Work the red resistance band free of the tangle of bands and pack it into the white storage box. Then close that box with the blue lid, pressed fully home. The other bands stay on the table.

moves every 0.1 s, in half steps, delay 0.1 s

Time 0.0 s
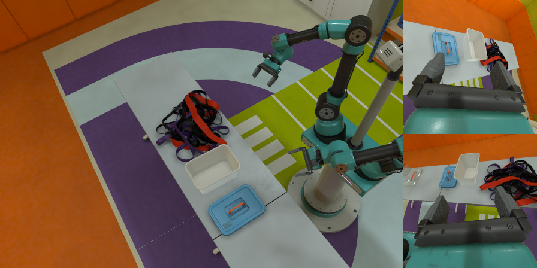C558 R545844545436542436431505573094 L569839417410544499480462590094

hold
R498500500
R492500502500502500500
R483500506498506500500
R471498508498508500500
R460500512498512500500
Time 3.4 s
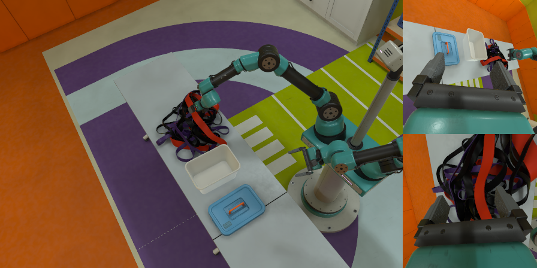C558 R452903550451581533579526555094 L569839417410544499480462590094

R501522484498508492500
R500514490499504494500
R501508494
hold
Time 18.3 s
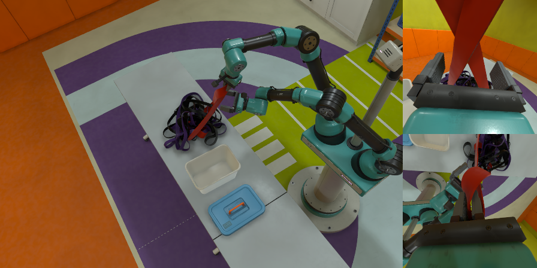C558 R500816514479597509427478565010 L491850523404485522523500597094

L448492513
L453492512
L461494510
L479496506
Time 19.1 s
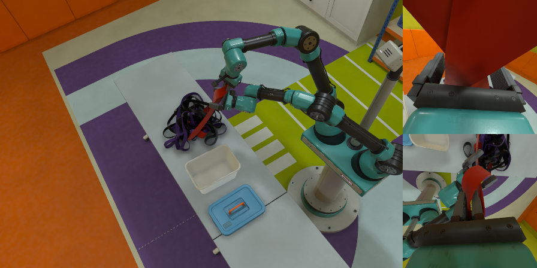C558 R500816514479597509427478565010 L478848526404485522523500597094

L500500500500500500460
L500500500500500500490
L500500500500500500490
L500500500500500500490
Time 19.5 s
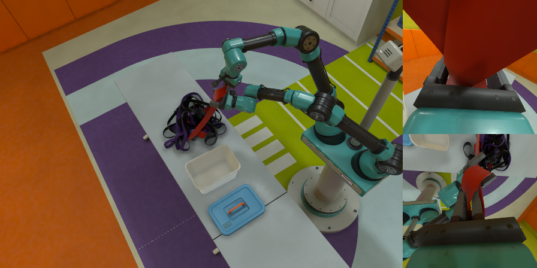C558 R500816514479597509427478565010 L478848526404484522523500597073

L500500500500500500490
L500500500500500500490
L500500500500500500490
L500500500500500500490
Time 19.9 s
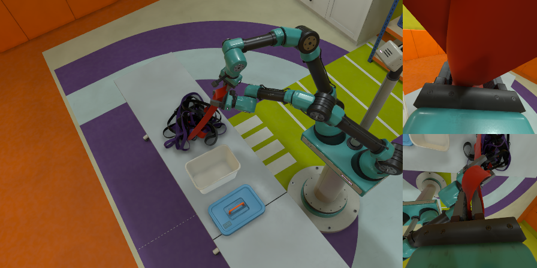C558 R500816514479597509427478565010 L478848526404484522523500597052

L500500500500500500490
L500500500500502500490
L502500500500502500490
L502498500500500500490
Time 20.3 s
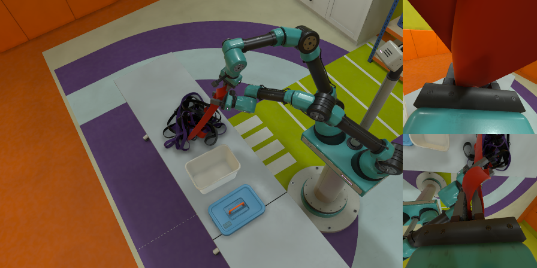C558 R500816514479597509427478565010 L478848526404484523523500597035

L500498500500500500490
L500500500500500500490
L500500500500500500490
L500500500500500500490
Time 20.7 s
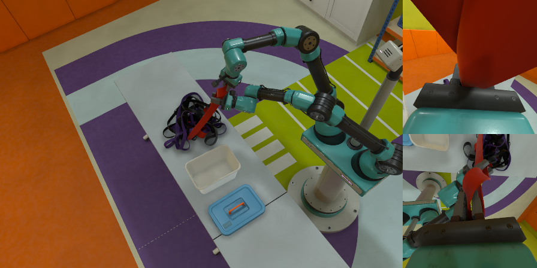C558 R500816514479597509427478565010 L478848526404484523523500597021

L500500500500500500490
L500500500500500500491
L500500500500500500492
L500500500500500500493
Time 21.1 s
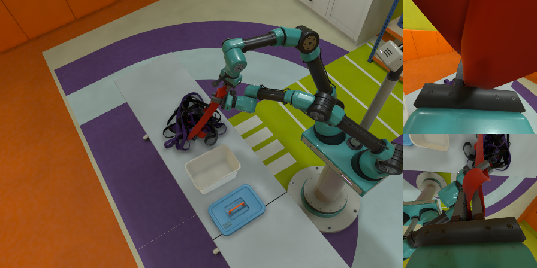C558 R500816514479597509427478565010 L478848526404484523523500597014

L500500500500500500493
L500500502500500500493
L500500502502500500494
L500500500502502500494
L500500500500502500494
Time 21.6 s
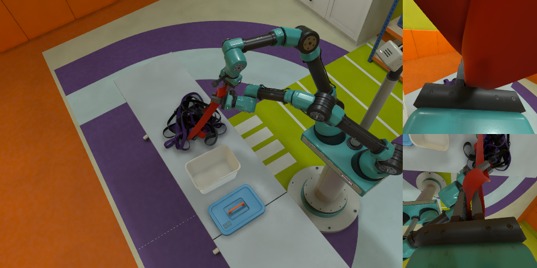C558 R500816514479597509427478565010 L478848526404484522523500597012

hold
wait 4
R500498500502498500540
R500498500502498500540
R502498500500500500540
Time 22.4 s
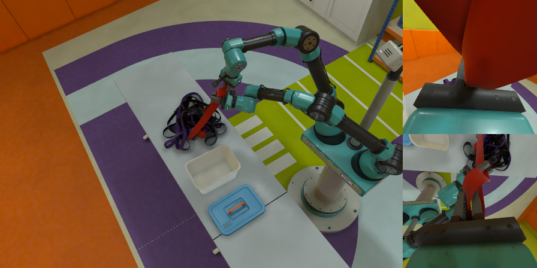C558 R500817514479597509427478564013 L478848526404484523523500597012

R502498500500500500533
R500500500
hold
hold
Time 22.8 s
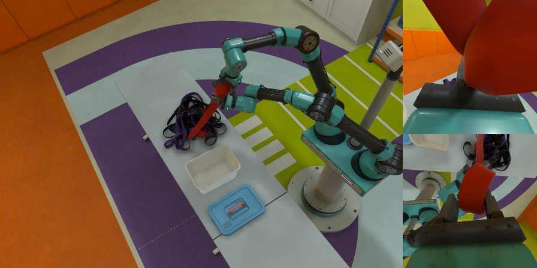C558 R500816514479597509426478564056 L478848526404484523523500597012

hold
hold
hold
hold
